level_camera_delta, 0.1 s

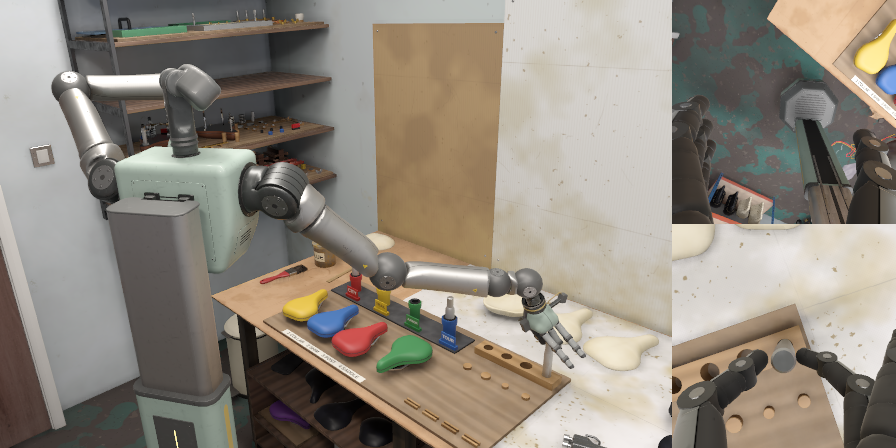R 543 921 1367, 37 91 16, 43 -1 -90, 25, tips 0 -24 144, 23 98 133, 0 19 145, -23 101 130. L -515 521 1823, 0 100 0, 96 0 -29, 126, tips 0 76 145, 23 -74 147, 0 -74 147, -23 -74 147. Base. Camera 1059, -2 36 93, 100 5 0

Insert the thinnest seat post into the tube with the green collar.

R499502500500500500507t500499501i500505495m500505501r500502499 L500500500500500500500 B500500500
